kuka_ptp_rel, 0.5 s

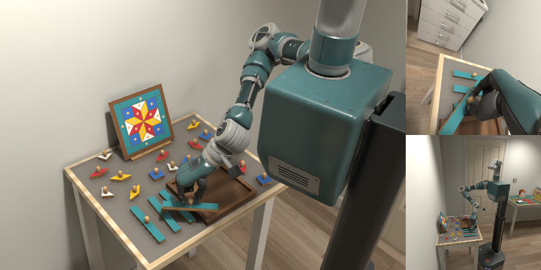R joints 73 34 -122 130 11 -56 78, 324 33 88, 1 0 -100, 66 75 1, 1, tips 15 35 125, 16 59 126, 6 44 65, -10 41 58, -21 41 52. Torso joints 818. Camera -163 673 923, 46 -65 -61, -80 -60 3

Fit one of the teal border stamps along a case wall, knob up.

PTP_REL {A1 7.41, A2 12.73, A3 -8.36, A4 1.40, A5 6.80, A6 23.41, A7 -27.09}
GRIP(0.0)
